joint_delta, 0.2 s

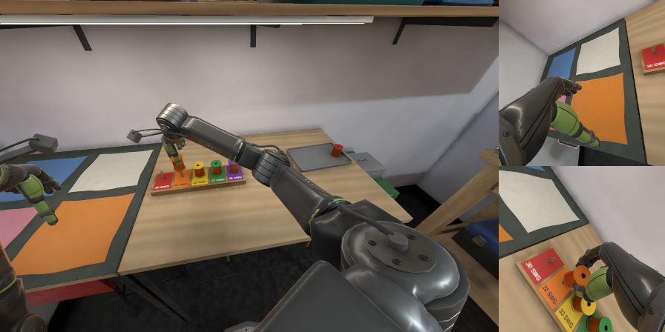R joints 70 22 -50 74 -143 85 -142, 658 -163 935, 0 -1 -100, 100 -7 0, 30, tips 15 24 124, 24 67 125, 6 70 125, -10 43 56, -22 42 51. L joints 58 2 -13 96 7 -115 15, 573 139 1009, 0 0 -100, -100 0 0, 96, tips 15 12 123, 21 -106 124, 4 -106 125, -13 -107 122, -28 -104 102. Torso joints 356. Base. Head -39 40. Camera 90 -54 1334, 59 -48 -65, -63 -78 0

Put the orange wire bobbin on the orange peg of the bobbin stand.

R496500498500498496502485t500519495i499492498m500489496r500499500l501499501
